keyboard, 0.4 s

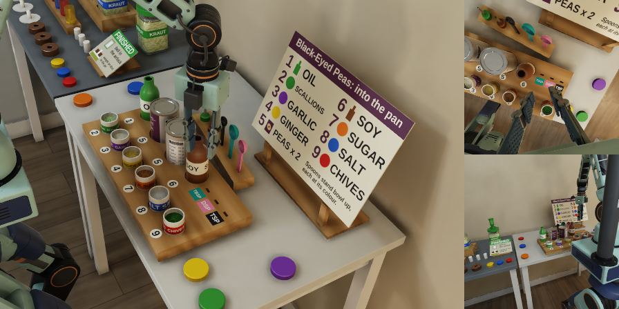R -26 763 908, 0 100 -1, 91 0 -41, 38. Base. Camera 951, 3 65 76, 100 -5 0

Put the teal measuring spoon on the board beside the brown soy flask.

> d36 r7 w71 q25
